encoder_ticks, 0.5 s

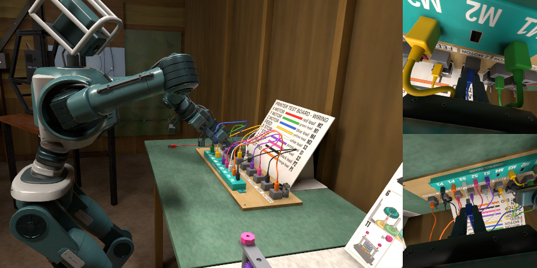R joints 113 28 -113 121 55 -74 102, 497 -76 168, 71 0 -71, 0 100 -1, 13. L joints 97 24 -119 85 47 -49 87, 652 124 58, 71 0 -70, 0 100 1, 13. Torso joints 334. Base. Camera 169 -1109 467, 25 93 -25, 97 -25 3
3338,2364,760,3421,2678,1211,3203,13,3146,2323,689,3012,2584,1490,3036,13,334,0,0,2048

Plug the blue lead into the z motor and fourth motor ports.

3338,2364,760,3421,2677,1211,3204,0,3146,2323,689,3012,2584,1490,3036,26,334,0,0,2048
